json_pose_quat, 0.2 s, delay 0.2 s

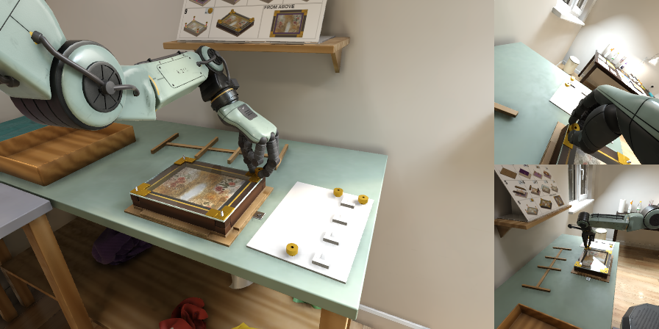R 644 214 71, 1 0 -100, 35 -94 0, 10, tips 19 42 148, 31 70 150, 8 71 150, -13 52 67. Base. Camera 242 -281 411, 53 71 -46, 79 -61 -3
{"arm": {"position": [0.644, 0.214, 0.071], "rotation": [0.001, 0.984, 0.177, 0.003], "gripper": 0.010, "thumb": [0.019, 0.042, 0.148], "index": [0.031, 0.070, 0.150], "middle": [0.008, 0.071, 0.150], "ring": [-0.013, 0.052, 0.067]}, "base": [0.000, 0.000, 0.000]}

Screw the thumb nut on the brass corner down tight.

{"arm": {"position": [0.644, 0.212, 0.070], "rotation": [0.001, 1.000, -0.017, 0.002], "gripper": 0.000, "thumb": [0.022, 0.067, 0.138], "index": [0.028, 0.056, 0.144], "middle": [0.007, 0.056, 0.143]}}
